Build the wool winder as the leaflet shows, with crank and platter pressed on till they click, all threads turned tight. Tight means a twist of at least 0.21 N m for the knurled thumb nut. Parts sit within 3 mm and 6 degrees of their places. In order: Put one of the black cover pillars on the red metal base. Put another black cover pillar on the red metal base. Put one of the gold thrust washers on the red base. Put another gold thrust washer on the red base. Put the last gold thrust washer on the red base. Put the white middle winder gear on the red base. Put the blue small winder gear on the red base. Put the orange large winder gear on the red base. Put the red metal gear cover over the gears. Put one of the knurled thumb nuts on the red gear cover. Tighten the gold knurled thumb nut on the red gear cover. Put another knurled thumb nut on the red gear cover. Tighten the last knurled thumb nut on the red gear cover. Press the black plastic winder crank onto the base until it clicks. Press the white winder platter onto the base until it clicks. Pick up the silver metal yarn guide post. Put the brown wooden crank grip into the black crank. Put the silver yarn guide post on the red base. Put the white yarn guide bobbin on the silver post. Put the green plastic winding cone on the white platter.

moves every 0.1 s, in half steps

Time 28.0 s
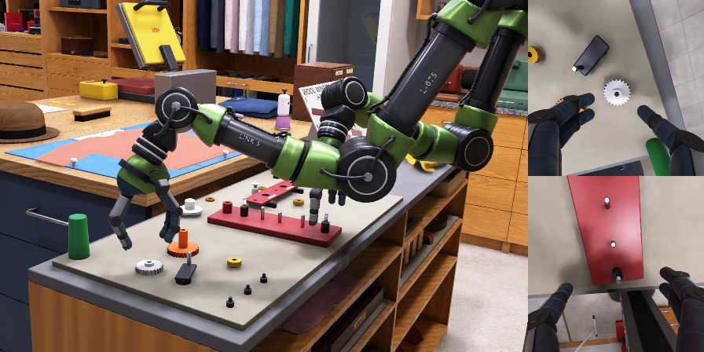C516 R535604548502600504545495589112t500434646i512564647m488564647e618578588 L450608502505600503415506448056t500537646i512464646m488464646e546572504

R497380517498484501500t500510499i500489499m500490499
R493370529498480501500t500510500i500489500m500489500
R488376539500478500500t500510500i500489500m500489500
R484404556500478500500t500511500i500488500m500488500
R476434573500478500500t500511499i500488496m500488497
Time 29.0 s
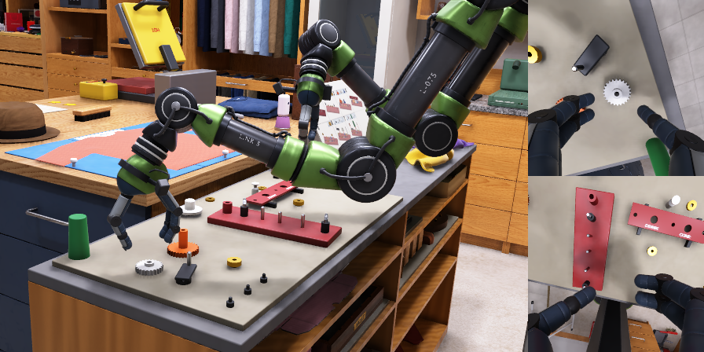C516 R523578580493600498518503598043t500469631i512529631m488529631e601572597 L450608502505600503415506448056t500537646i512464646m488464646e546572504

R451498650490490525500t500503498i500496499m500497499
R451500650495492525500t500504500i500497500m500497500
R450500650499494524500t500502499i500498500m500498500
R450500650504496524500t500502500i500498500m500497500
R453500646506498520500t500502499
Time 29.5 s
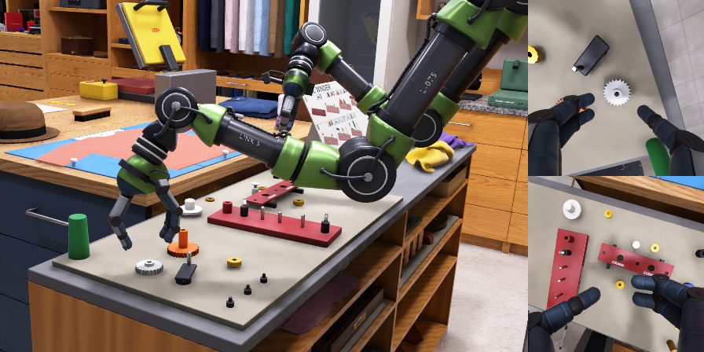C516 R512578611477597494512508599035t500473629i512526630m488526630e598570610 L450608502505600503415506448056t500537646i512464646m488464646e546572504

R457506631509500513500t500500501i500500501m500500501
R462516614512500507500i500499500m500499500
R471540586513498498500
R478568565514492488500
R484600544513484480500t500501500
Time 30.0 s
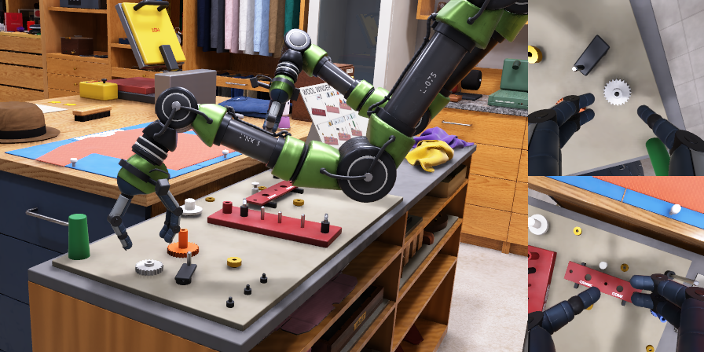C516 R504586632477597501509501600034t500473630i512525631m488525631e593565618 L450608502505600503415506448056t500537646i512464646m488464646e546572504

R487626535510478472500
R491636523504472466500
R495634515498470465500
R500614507497476473500
R504590502499486484500
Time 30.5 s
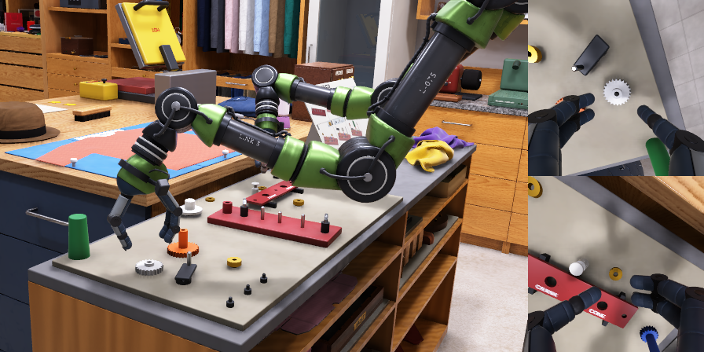C516 R502612636498600500490500600033t500474630i512525630m488525631e583557621 L449608502505600503415506448056t500537646i512464646m488464646e546572504

R504556499
hold
hold
hold
hold
R504506499
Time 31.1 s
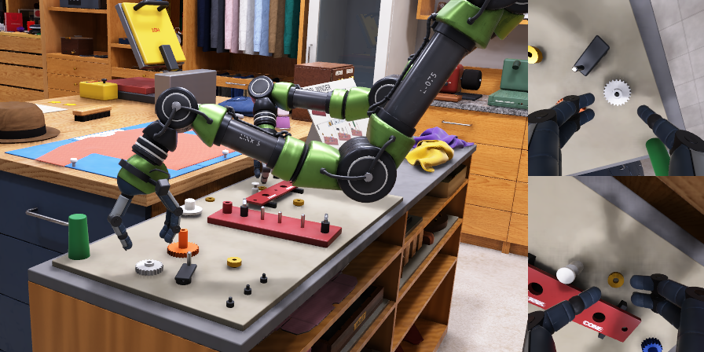C516 R503618636500600500489500599033t500474630i512525630m488525631e581555622 L450608502505600503415506448056t500537646i512464646m488464646e546572504

R504512499497500499500
R504518499
R502520499
R502522499
R503520501
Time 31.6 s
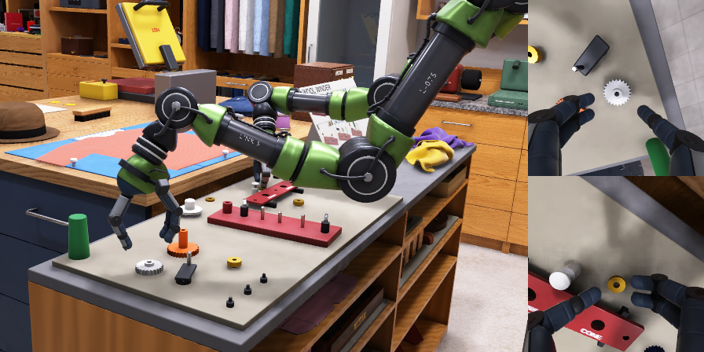C516 R503621635500600499489501599033t500474630i512525630m488525631e581554622 L450608502505600503415506448056t500537646i512464646m488464646e546572504

R504516499
R503510501
hold
hold
hold
Rt500505500i500496500m500496500
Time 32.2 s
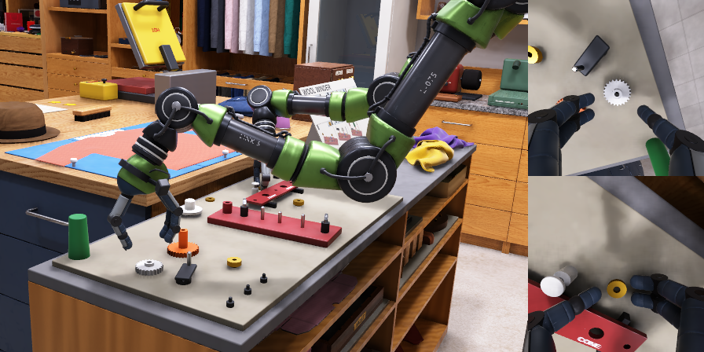C516 R503623635500600499489501599033t500474630i512525630m488525631e580554622 L450608501505600503415506448056t500537646i512464646m488464646e546572504

Ri500495500m500495500
Rt500505500i500495500m500495500
Rt500505500i500495500m500495500
Rt500505500i500495500m500495500
Rt500505500i500495500m500495500
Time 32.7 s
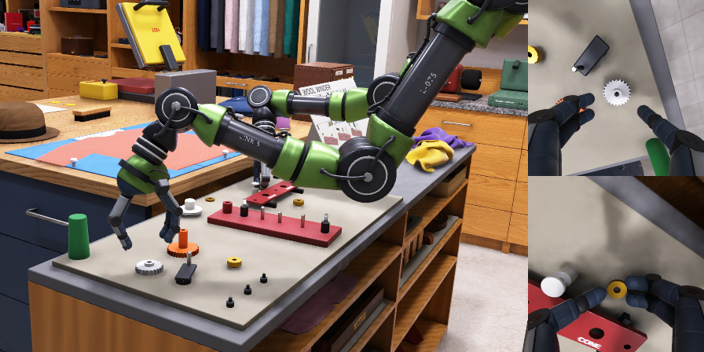C516 R503624635500600499489501599020t500480630i512518630m488518631e580554622 L450608501505600503415506448056t500537646i512464646m488464646e546572504

Rt500505500i500495500m500495500
Rt500505500i500495500m500495500
Rt500503500i500499500m500498500
Rt500502499i500499499m500499499
Rt500503497i500498498m500498498
hold
Rt500504498i500496498m500496498
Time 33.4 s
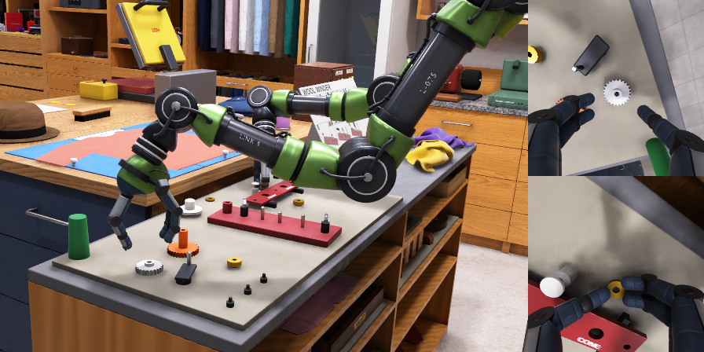C516 R503624635500600499489501599012t500485628i512514630m488514631e580554622 L450608502505600503415506448056t500537646i512464646m488464646e546572504

Ri500497499m500497499
hold
hold
hold
R504498499
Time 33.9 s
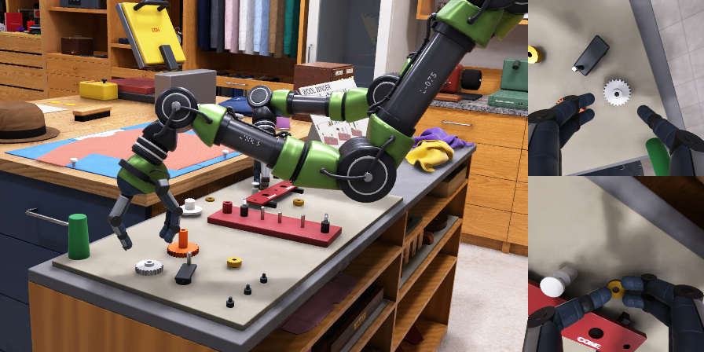C516 R503623635500600499489501599011t500486628i512514631m488514631e580554622 L450608502505600503415506448056t500537646i512464646m488464646e546572504

hold
R504494499
R504484499
R503468498
R505452485
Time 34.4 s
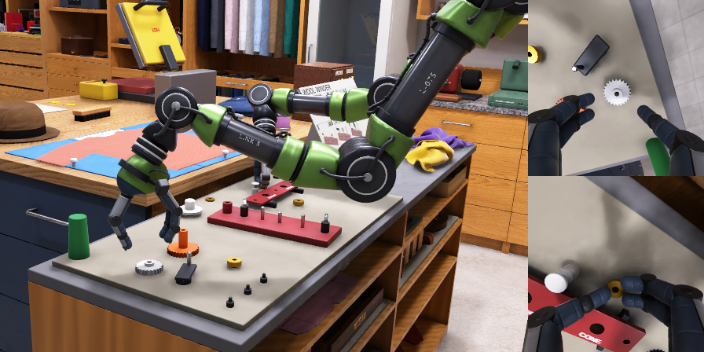C516 R503621635500600499489501599011t500486629i512514630m488514631e581554622 L450608502505600503415506448056t500537646i512464646m488464646e546572504

R505440468
R511438433501502502500
R515442399501502504500
R520454367
R522464349500500500500
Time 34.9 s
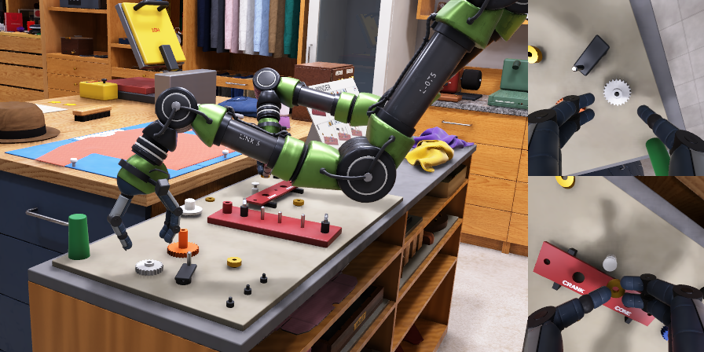C516 R504610621498600500490500599010t500486629i512514630m488514631e587561614 L450608502505600503415506448056t500537646i512464646m488464646e546572504

R523476339498498497500
R522486334
R521496333498498497500
R522500334
R524506336
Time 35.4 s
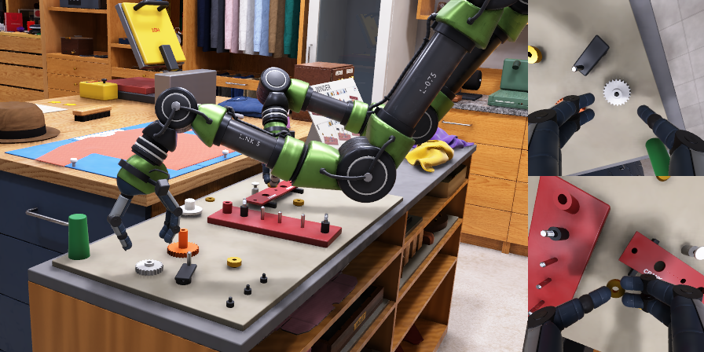C516 R508607587500600500489500599010t500486629i512514630m488514631e591567600 L449608502505600503415506448056t500537646i512464646m488464646e546572504

R523510343
R520516367
R517518398
R510514438
hold
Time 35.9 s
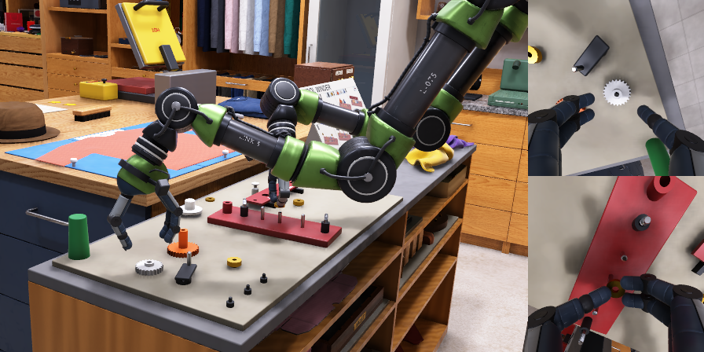C516 R512610561501600500489500599010t500486629i512514630m488514631e594568591 L450608501505600503415506448056t500537646i512464646m488464646e546572504

hold
hold
R503498501498500501500
hold
R504500502494500502500
